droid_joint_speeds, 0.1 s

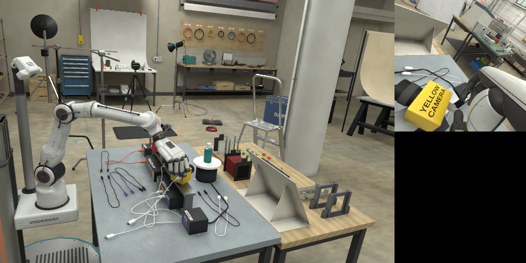R joints 28 13 84 -38 57 26, 633 -360 179, 8 -2 -100, 51 -86 6, 14, tips 24 42 154, 24 92 157, 9 62 105, -14 57 93, -31 56 84. Torso joints 309. Base. Camera 190 -1573 836, 38 87 -31, 92 -38 8

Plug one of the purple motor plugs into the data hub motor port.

[0.12, -0.09, -0.06, 0.10, 0.12, -0.26, 0.90, 0.000, 0.000, 0.000, 0.000, 0.000, 0.000, 0.000, 0.000, 0.000, 0.000, 0.000, 0.000, 0.000, 0.000, 0.000, 0.000, 0.000, 0.000, 0.00]
